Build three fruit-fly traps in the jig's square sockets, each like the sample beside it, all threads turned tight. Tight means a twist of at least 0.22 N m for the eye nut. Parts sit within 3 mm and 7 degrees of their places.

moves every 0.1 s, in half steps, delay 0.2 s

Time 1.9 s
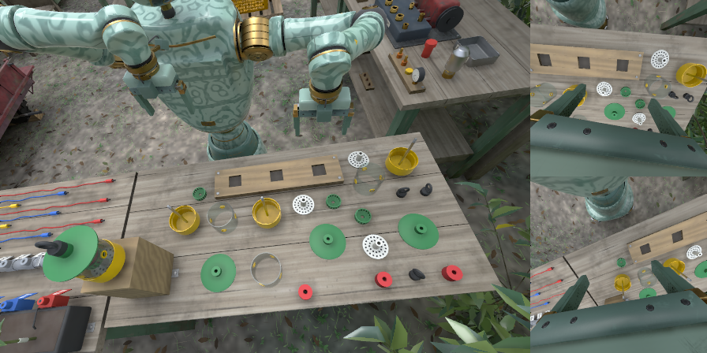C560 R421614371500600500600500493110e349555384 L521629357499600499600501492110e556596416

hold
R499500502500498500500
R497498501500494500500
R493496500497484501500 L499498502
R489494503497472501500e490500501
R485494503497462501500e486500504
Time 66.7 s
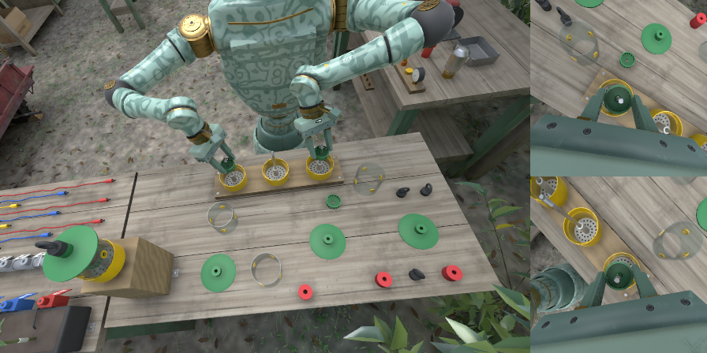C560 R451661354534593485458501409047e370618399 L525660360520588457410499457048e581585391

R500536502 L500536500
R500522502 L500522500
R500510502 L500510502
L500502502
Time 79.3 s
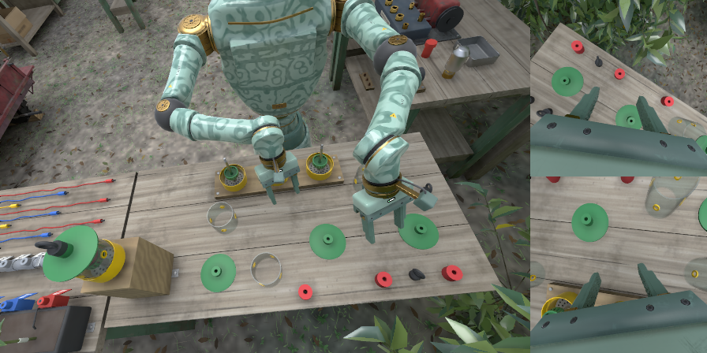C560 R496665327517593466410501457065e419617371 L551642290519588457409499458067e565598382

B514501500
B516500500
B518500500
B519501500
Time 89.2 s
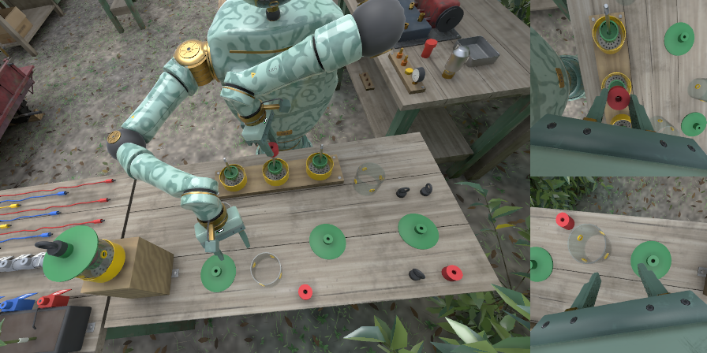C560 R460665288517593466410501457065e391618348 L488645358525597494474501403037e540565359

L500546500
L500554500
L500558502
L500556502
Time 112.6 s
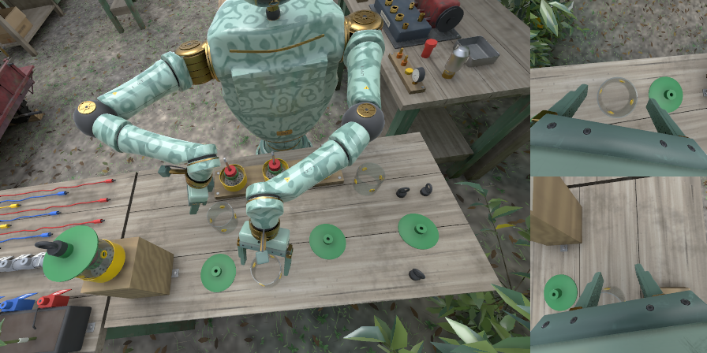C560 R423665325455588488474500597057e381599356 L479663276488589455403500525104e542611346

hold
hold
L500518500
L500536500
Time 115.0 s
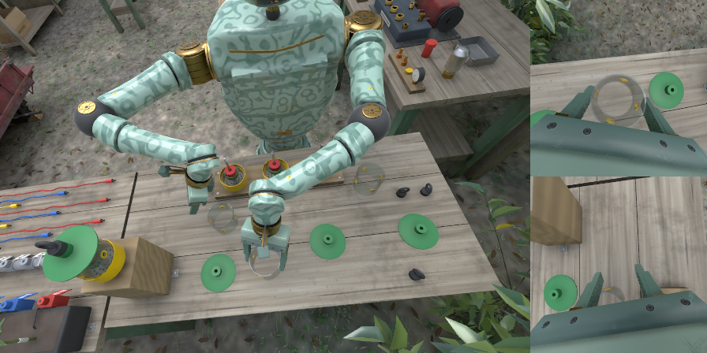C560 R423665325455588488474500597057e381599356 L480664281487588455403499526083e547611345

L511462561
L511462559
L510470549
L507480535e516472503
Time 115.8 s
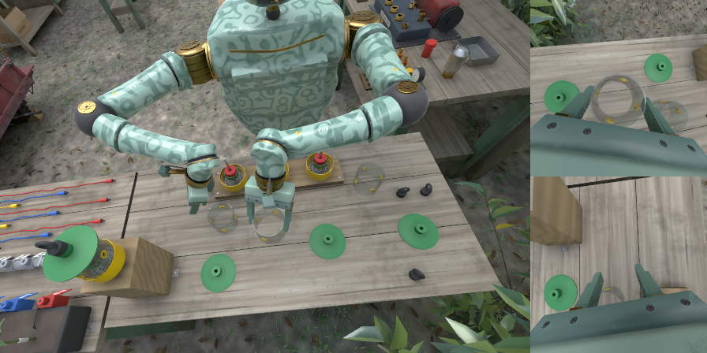C560 R423665325455588488474500597057e381599356 L483651301487588454403500526083e560598346

B496500500
B484500500
B467500500
B454500500
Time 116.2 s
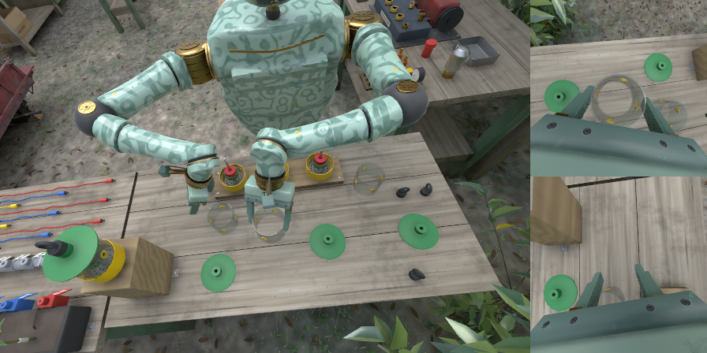C560 R423665325455588488474500597057e381599356 L483651301487588455403499526083e560598346

B449500500
B452500500
B463500500
B479500500
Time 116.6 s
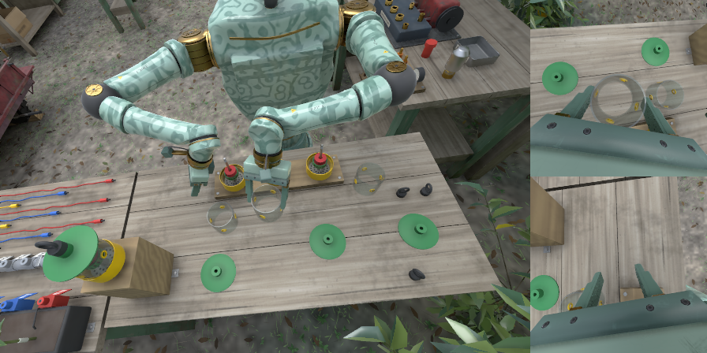C560 R421664343455588488474500597057e379599373 L482650319487588455403500526083e558598363

hold
hold
hold
hold
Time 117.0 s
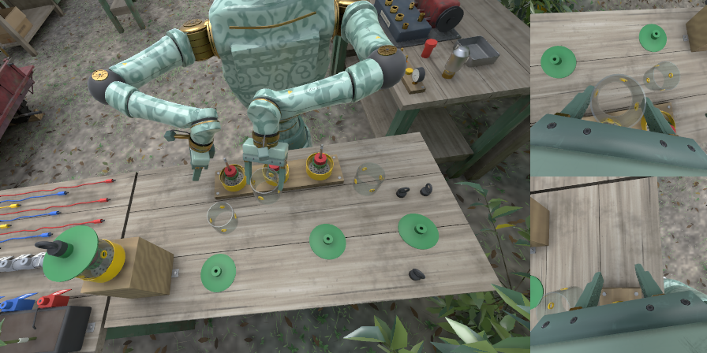C560 R420665354455588488474500597057e378599384 L481651330487588454403500526083e557598374

hold
hold
hold
hold
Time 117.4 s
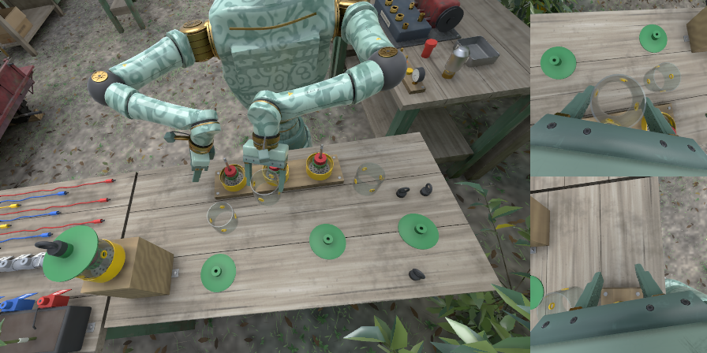C560 R420665353455588488474500597057e378599384 L481651329487588455403500526083e557598373

hold
L502478504500494500500
R502500498 L503454508500486500500
R509498485500492500500 L506434521500480500500
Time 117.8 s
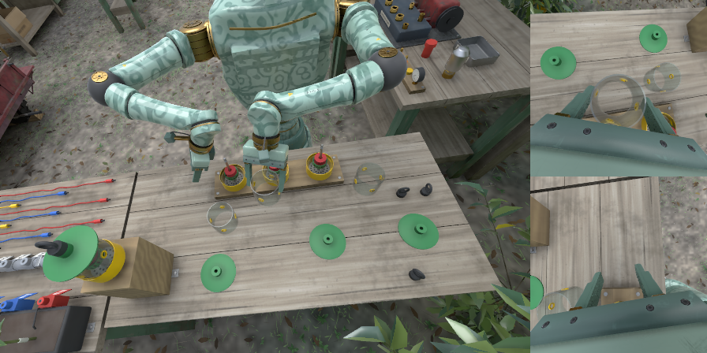C560 R420665353455588488474500597057e378599384 L481651329487588455403500526083e557598373

R521498468500484500500 L509426537500474500500
R533500449500478500500 L511430555500472500500
R542500435500474500540 L516438574500470500500
R547498426500468500540 L519452586500468498500
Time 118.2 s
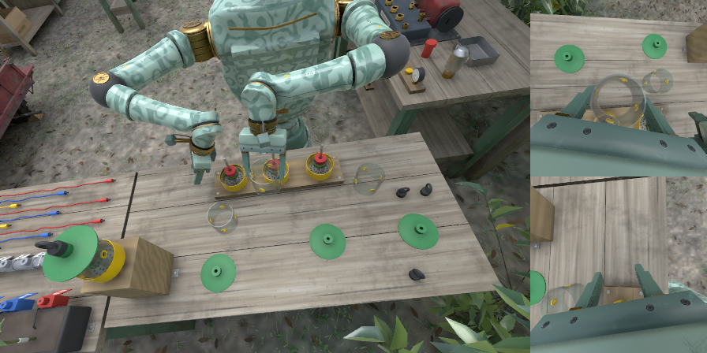C560 R422665349456588486469500595057e380600382 L482639333494588453401499512083e556588375

R549498420498466500533 L518470590500470498500
R551498418498464498500 L516512574502474498500
R551498420498464500500 L512554549502478500500
R542500431498470500500 L506584525
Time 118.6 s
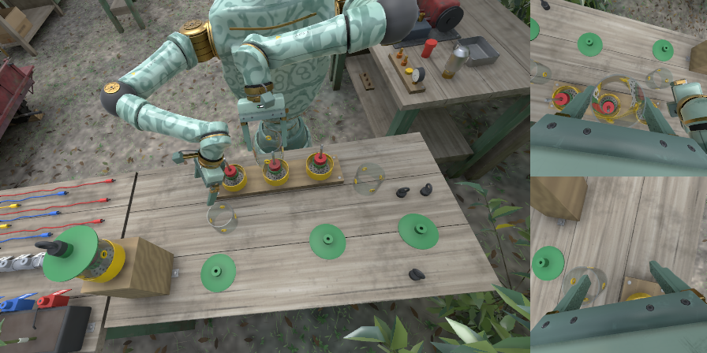C560 R432665334460589477449499586104e388604375 L486629350504588452400500491083e555571381

R533500449498478500500 L503594510
R521498468498486500500 L500582504
R512500481498492500500 L500560504
R505500490 L500540502500500500500
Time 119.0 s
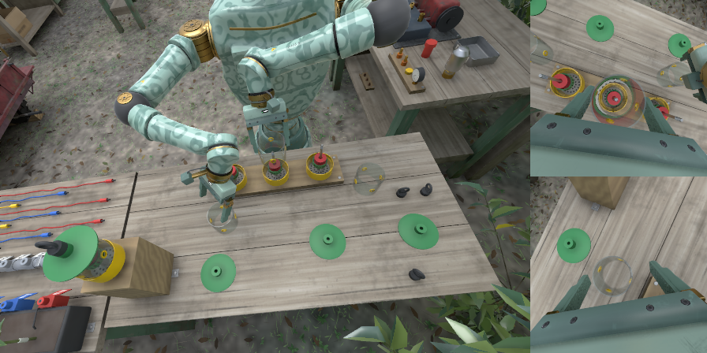C560 R442665319466589468431499572104e397609371 L487646356509588454402500481083e551577378

R502502498500498498500 L500524500
L500512500
L500504502
hold
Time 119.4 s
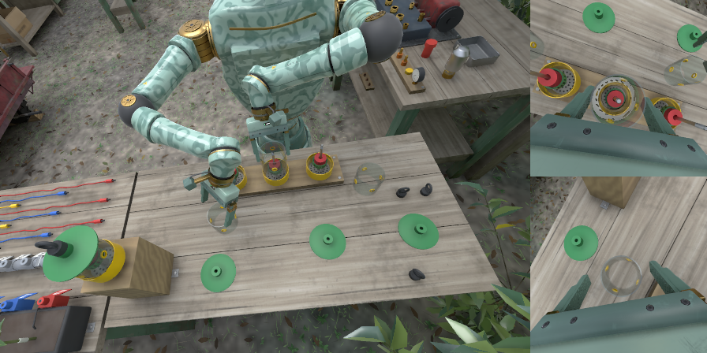C560 R443666317467589467429500571104e397609370 L487654356509588454402500481083e550581377

L500500502
hold
hold
L502510500500494500500
L502522500500490500500
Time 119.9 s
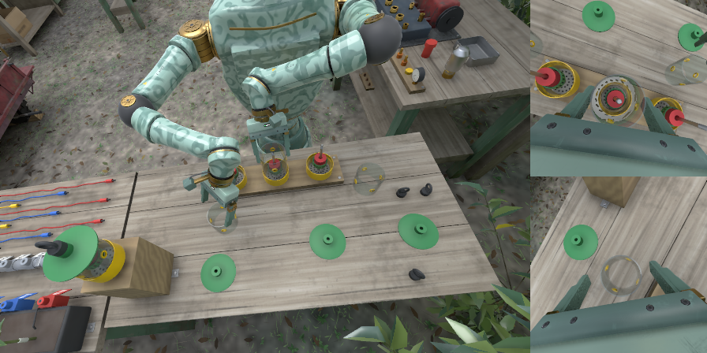C560 R443666317468589467429500570104e397610371 L487655356509588454402500481083e550582377

L500522500
L500514502
L502508502
L502508502
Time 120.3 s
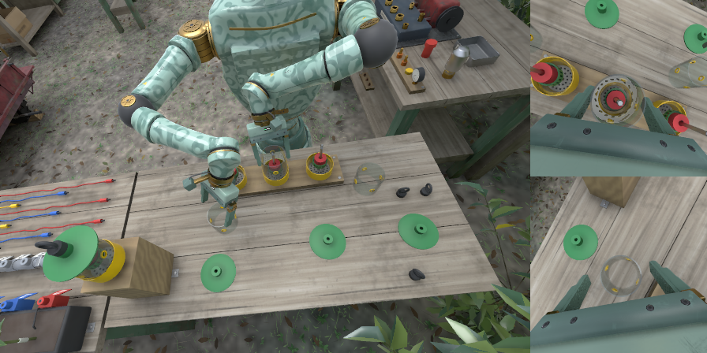C560 R443666317468589467429500570104e397610371 L487659356511588455403500476083e548583376

L500508500
L500508502
L500508502
L500506502
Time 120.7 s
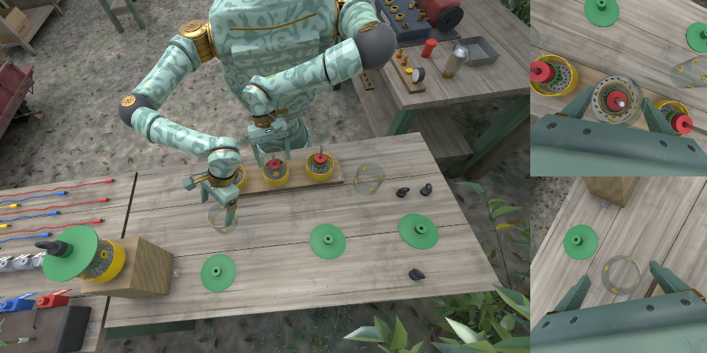C560 R443666317468589467429500570104e397610371 L487661356511588454403500476083e548585376

hold
L500500500
hold
hold
L500500502500500500521
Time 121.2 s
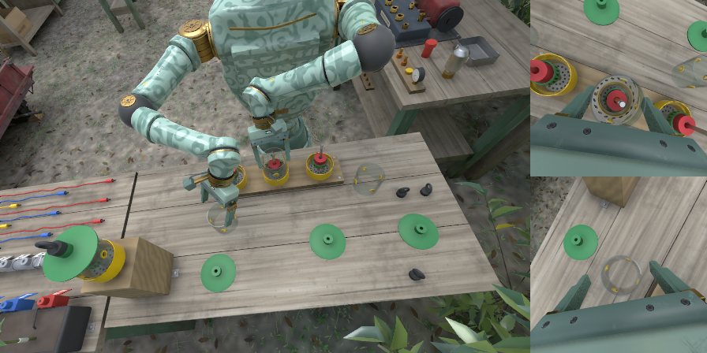C560 R443666317468589467429500570104e397610371 L487662356511588454403500476083e547586376

hold
hold
hold
R500502502 L502494500
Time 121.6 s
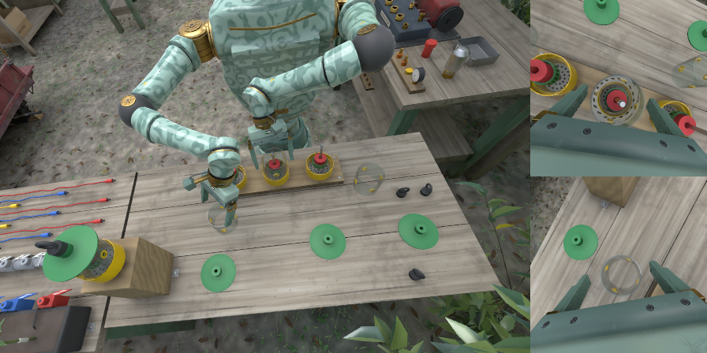C560 R443666317468589467429500570104e397610371 L487662356511588455403500476104e547586376

R500516502 L502476500
R500534500 L500456502
R500542500 L500434502
R500542502 L506422501500502500500
R500530502 L532432497504510500500
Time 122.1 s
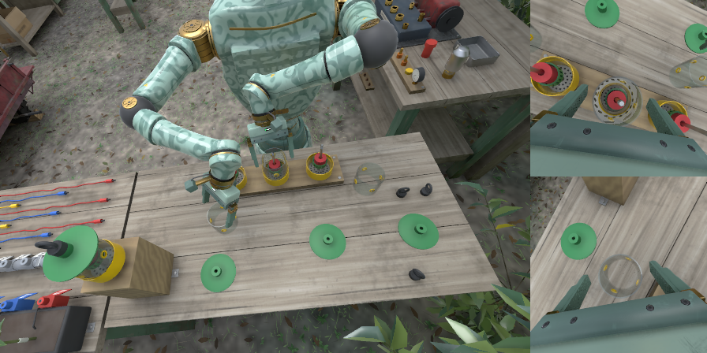C560 R443671317468589468429500571104e398613371 L488656356511588454403500476104e549580377

R500520502 L563454491506518501500
R502510500 L587484487508522501500
R502504500500500502476 L596508486508524501500
L600518486508524501500
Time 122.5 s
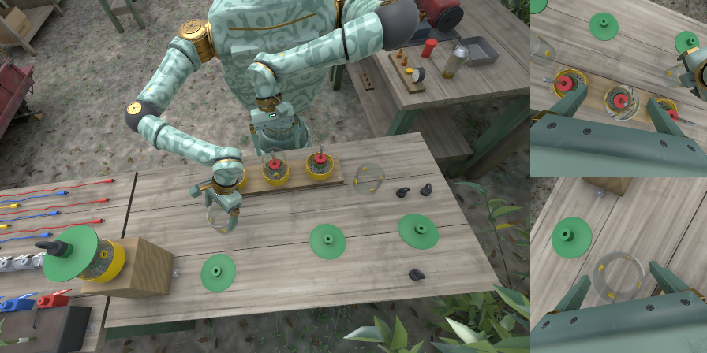C560 R442676317468589467429500570104e398616371 L494644355507589456401500483104e560576379

L599518488508522501500
L599518488508522499500
R500496502 L599518488508524499500
R500478502 L600518486508524499500
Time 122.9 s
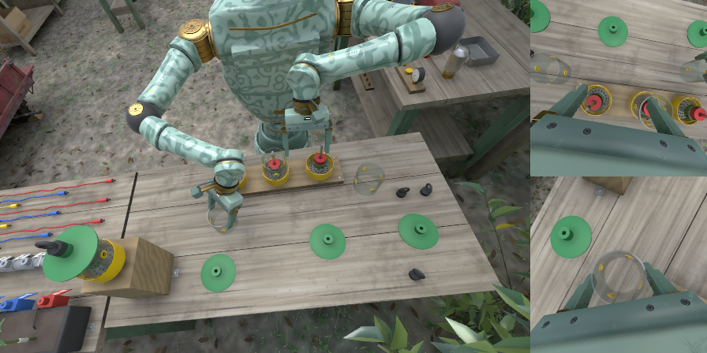C560 R443677317467589467429499570082e398616371 L515647352499592460400499501104e586585384

R500454502 L600518486506522497500
R501432506498502500500 L599518488506522497500
R501418514 L599518488508524497500
R504410524500504500500 L597526488508524497500
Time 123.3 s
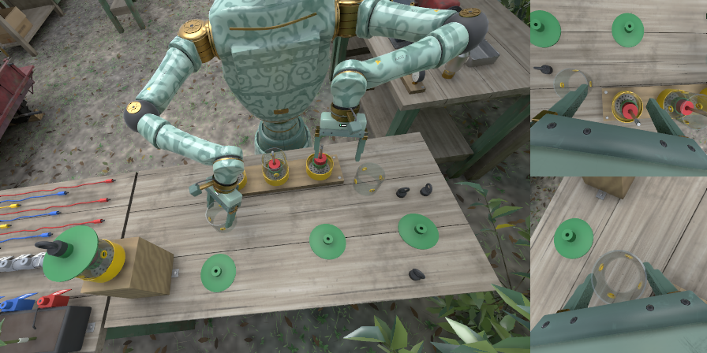C560 R443673317467589467429499570082e398614371 L536651349493594466402499518104e606595396

R505406533 L591534490506522497500
R506410543502504500500 L567540494504518498500
R508414551502504500500 L536542497504514498500
R509418559500506500500 L516536499502510498500
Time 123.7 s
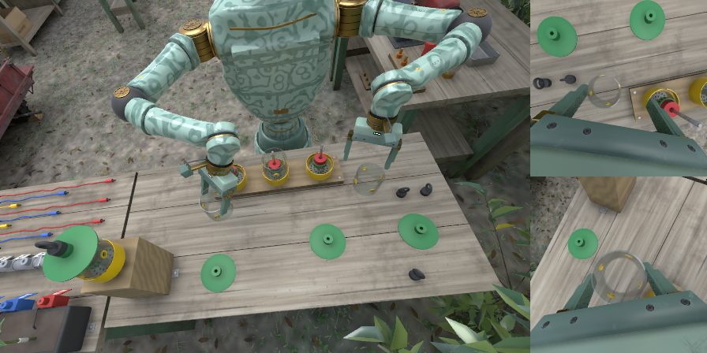C560 R443654322467588467430500572082e396602371 L556656347490596473406500535104e617602408

R510422565 L504524500500506498500
R512428571502504500500 L502512500
R514434575502504500500 L500504500
R515454582502506500500
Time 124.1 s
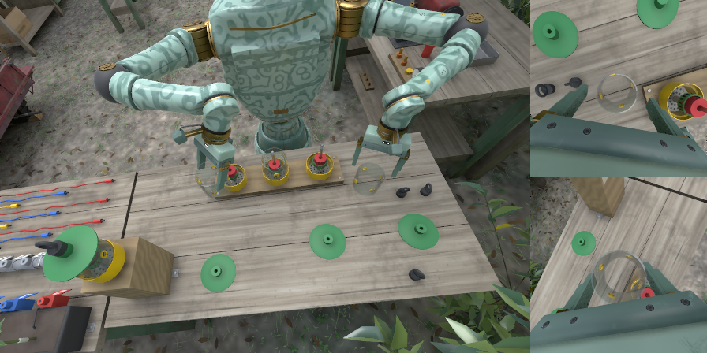C560 R445637334466588468432500574082e395587374 L562664346488596476409499542104e619606410

R515480582
R509528559502504500500
R503572530
R501598510502502500500e503560470 L498500500
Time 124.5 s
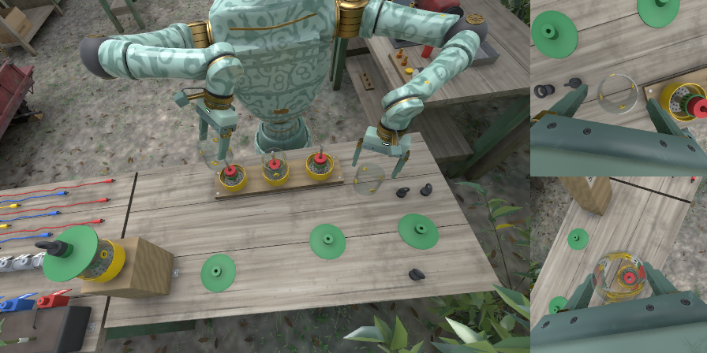C560 R448628350465588469435500576082e396573379 L562665346488596476409500542104e619607410

R500598504e505570468
R500582504
R500560502
R500540502
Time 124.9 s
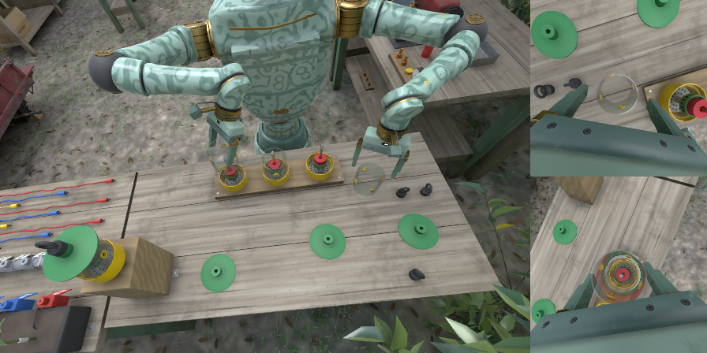C560 R449645354464589471436499577082e397583374 L561665346489596476409500542104e619607410

R500524502
R500512502
R500506500
hold
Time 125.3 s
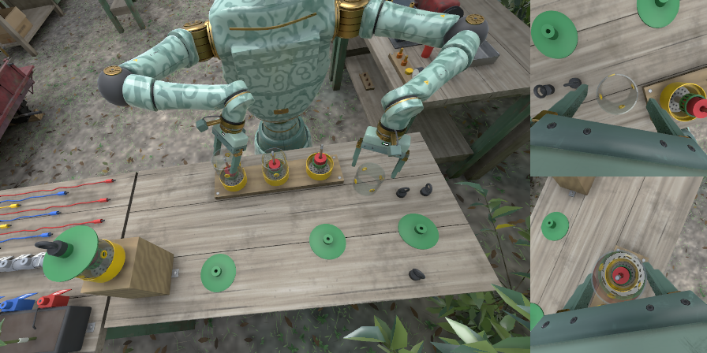C560 R448655354464589471436499577082e397590372 L561665346489596476409500542104e619607410

hold
hold
R500510500500496500500 L500518502
R500522500500492500500 L500536500502500500500
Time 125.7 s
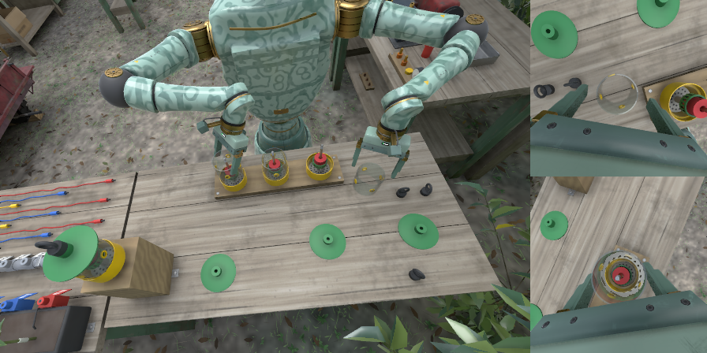C560 R449656354464589471436499577082e397591372 L561665346489596476409500542104e619607410

R500520500 L500544500
R500512500498496500500 L500542500
R502508502 L500532502
R500510502500500500500 L500520502
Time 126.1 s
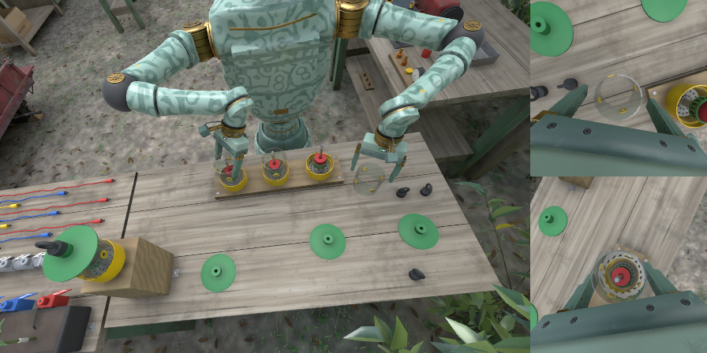C560 R449660353465589469433499574082e397594372 L561672346488597477409499542104e618609410

R500510502 L500510502
R500508502 L500504502500500500476
R500506502
R500506502
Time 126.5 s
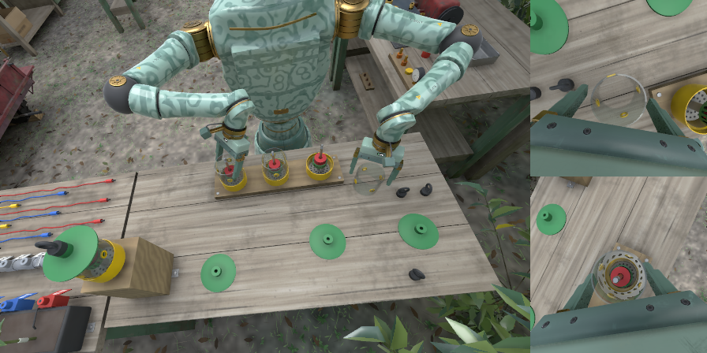C560 R449662354465589469433500574082e397596371 L562676346488597477409499542103e618612409

R500504500
L500496500
L500478500
L500456502e504472502
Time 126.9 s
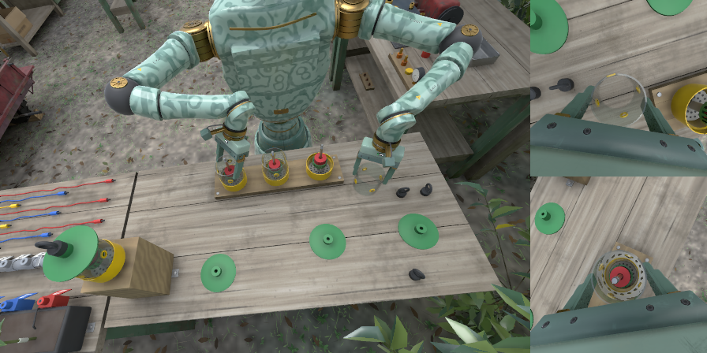C560 R449663354466589469433500574082e397597371 L562676346488597477409499542083e618612409

R500498502 L500432502e502464502
L498416502
L492406503
L483404507
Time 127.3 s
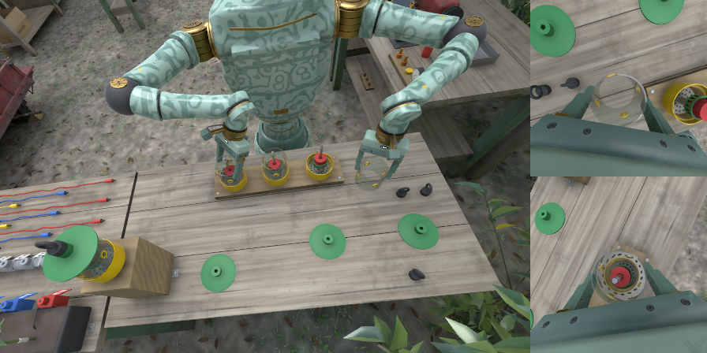C560 R449663354466589469433500574082e397597371 L561663346488596476409499542083e619605410

L467406511
L452414518500502500500
L440426525
L429436528e468446471
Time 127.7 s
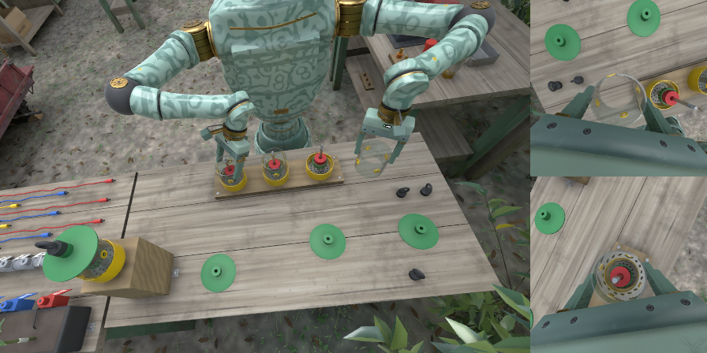C560 R449663354466589469433500574082e397597371 L557646348488596476409499542083e618599409

L421446529
L417456531
L413464533
L415476533
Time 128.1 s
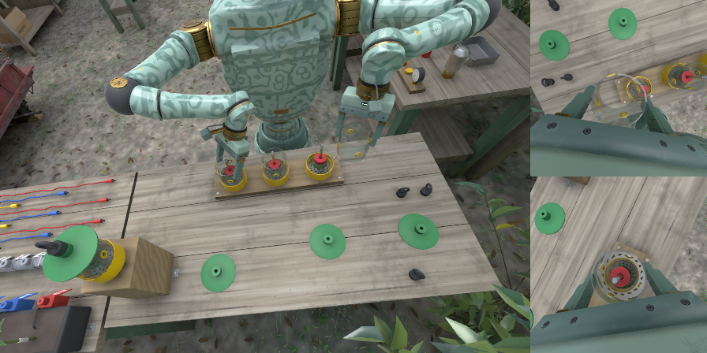C560 R449663354465589469433500574082e397597371 L541633354489596476410500543083e611588403

L432512526500502500500
L454554518
L479582510
L496590504
